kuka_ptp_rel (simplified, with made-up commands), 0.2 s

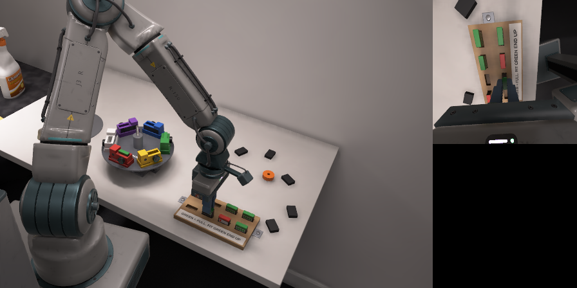R joints -13 37 -69 137 55 43 6, 297 -237 47, 0 0 -100, -97 24 0, 9. Torso joints 486. Camera -363 -355 759, 78 14 -61, 23 -97 8

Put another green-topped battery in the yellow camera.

PTP_REL {A1 -7.65, A2 -1.61, A3 -5.85, A4 -0.22, A5 -4.35, A6 2.86, A7 5.63}
GRIP(0.1)
